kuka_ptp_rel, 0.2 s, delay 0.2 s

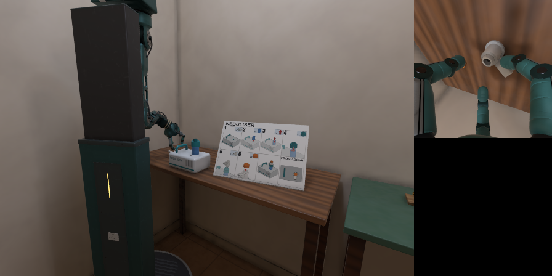R joints -11 -11 103 -53 -62 -84, 446 -28 87, 47 -4 -88, -40 88 -25, 60, tips 0 -38 153, 33 19 152, -33 19 153. Torso joints 827. Base. Camera -798 -508 392, 96 21 -20, 21 -98 1

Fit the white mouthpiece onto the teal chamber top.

PTP_REL {A1 0.50, A2 1.70, A3 -1.62, A4 1.65, A5 -1.22, A6 -1.85}
GRIP(49.5)
SET_thumb({thumb_x 0.0, thumb_y 5.6, thumb_z -1.0})
SET_index({index_x -5.9, index_y -2.5, index_z -0.9})
SET_middle({middle_x 7.1, middle_y -4.0, middle_z -1.9})
